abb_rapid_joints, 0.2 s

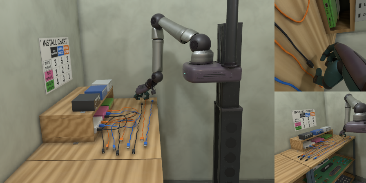R joints 47 66 7 116 0 -51 -58, 407 -308 38, -2 -57 -82, 100 -3 0, 12, tips 18 28 107, 18 66 108, 6 44 74, -10 40 66, -22 40 59. Torso joints 848. Base. Camera 341 1432 496, 5 -97 -22, -100 -4 -5
MoveAbsJ [47.2,66.1,6.8,116.0,-0.1,-50.6,-57.7], vmax, fine, tool0;
g_MoveTo 11.6;
Set_thumb [17.6,28.0,106.5];
Set_index [17.7,65.7,107.8];
Set_middle [6.3,43.5,73.9];
Set_ring [-9.9,39.9,65.8];
Set_little [-21.6,39.5,59.4];
Set_torso [847.6];
Set_base [0.0,0.0,0.0];

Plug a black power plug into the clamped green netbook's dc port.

MoveAbsJ [46.9,69.5,6.5,113.7,-0.5,-51.7,-57.5], vmax, fine, tool0;
Set_thumb [17.5,27.8,106.5];
Set_middle [6.3,43.7,73.6];
Set_ring [-10.0,39.8,65.8];
Set_little [-21.3,39.1,58.6];
Set_base [0.1,0.0,0.0];
